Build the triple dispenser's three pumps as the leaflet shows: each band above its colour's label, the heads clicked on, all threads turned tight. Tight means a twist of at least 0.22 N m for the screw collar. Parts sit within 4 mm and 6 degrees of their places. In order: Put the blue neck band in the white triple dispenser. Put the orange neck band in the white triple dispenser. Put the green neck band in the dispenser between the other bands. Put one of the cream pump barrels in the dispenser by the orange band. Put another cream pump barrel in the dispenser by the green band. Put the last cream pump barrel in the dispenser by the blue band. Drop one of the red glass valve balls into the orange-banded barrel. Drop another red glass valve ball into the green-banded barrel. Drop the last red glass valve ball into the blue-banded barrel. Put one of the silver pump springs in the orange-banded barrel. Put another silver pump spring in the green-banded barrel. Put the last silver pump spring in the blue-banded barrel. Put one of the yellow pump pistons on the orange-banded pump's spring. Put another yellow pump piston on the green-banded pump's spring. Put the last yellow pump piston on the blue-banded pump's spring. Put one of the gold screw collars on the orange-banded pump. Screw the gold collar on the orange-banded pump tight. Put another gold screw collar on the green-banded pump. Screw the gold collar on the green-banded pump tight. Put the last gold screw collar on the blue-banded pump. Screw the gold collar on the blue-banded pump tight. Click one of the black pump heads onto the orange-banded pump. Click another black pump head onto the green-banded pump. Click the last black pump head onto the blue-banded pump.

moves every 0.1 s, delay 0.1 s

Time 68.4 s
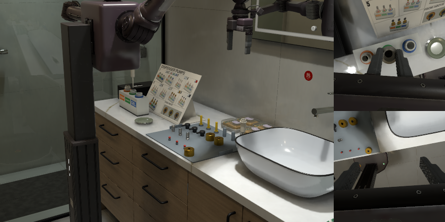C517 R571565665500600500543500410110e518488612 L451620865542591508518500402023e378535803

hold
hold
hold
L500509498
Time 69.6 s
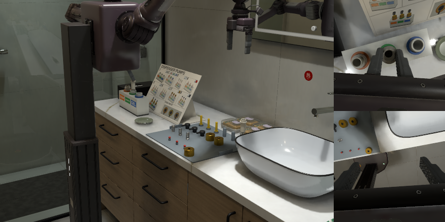C517 R571565665500600500543500410110e518489612 L452640865542591508518500402023e383539807

L500516499
L500519499
L499520499
L499516498
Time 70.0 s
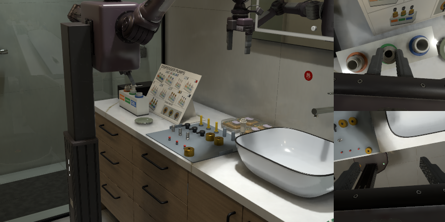C517 R571565665500600500543500410110e518489612 L452648865542591508518500402023e387540810

L499511498
L499505498
hold
hold
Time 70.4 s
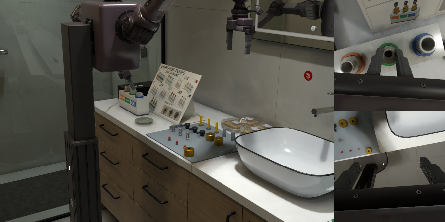C517 R571565665500600500543500410110e518489612 L452653865542591508518500402023e388541810

hold
L500499499500500500513
hold
hold
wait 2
